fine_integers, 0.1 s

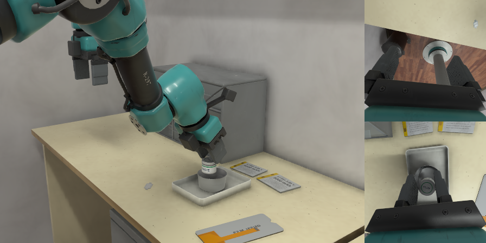R 815 43 92, 54 5 -84, 10 -100 0, 33. L 673 352 237, 0 0 -100, 0 -100 0, 94. Camera 250 -584 414, 58 76 -28, 79 -61 -1
81477,4305,9166,-29842,-1441,-8757,3321,67290,35210,23677,31415,2,3,9400

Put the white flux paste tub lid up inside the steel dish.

81620,4324,8966,-29856,-1377,-8761,2848,67293,35208,23675,31416,-1,2,9400
